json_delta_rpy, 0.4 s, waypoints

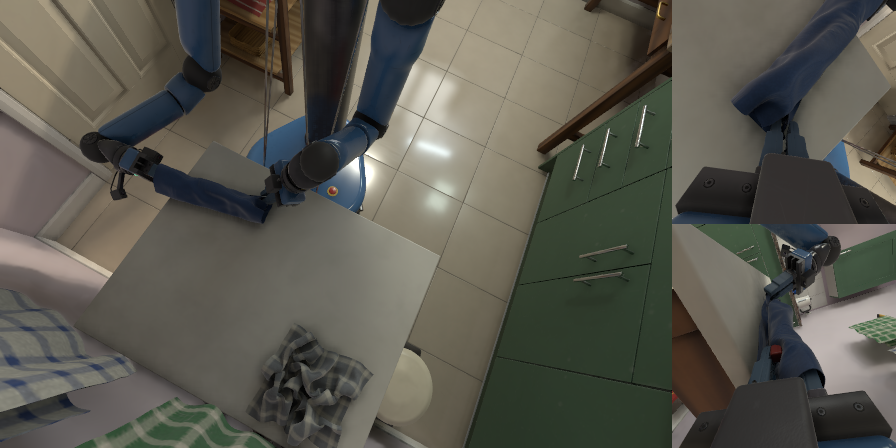R 467 -120 815, -5 100 1, 14 -1 99, 28. L 396 80 807, 24 -49 -84, -76 -63 15, 9. Base. Camera 606 305 1521, -30 -6 -95, -44 89 8

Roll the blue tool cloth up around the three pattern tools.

{"right": {"position": {"x": 0.1, "y": -0.1, "z": 0.0}, "rotation": {"roll": 0.1, "pitch": 0.0, "yaw": 0.0}, "grip": 0.25}, "left": {"position": {"x": 3.3, "y": 4.4, "z": -1.3}, "rotation": {"roll": -5.2, "pitch": -5.5, "yaw": -14.0}, "grip": 0.05}, "base": {"forward": 0.0, "left": -0.2, "turn_left": 0.0}}
